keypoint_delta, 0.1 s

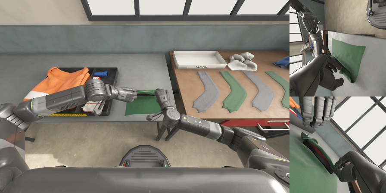R 85 523 379, 0 77 64, -24 -62 74, 0, tips 18 46 122, 22 57 127, 8 53 126, -13 47 122, -27 49 110. L -100 472 342, 0 70 71, -94 -24 24, 26, tips 15 -26 125, 21 -68 125, 4 -67 125, -13 -67 122, -28 -70 109. Base. Head 0 52. Camera 560, 0 82 57, 100 0 0

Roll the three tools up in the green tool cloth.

R500500500t503535477i496470485m497486493r500500500l500500500 L503501500494499502505501500t500503500i500497500m500497500r500497500l500497500
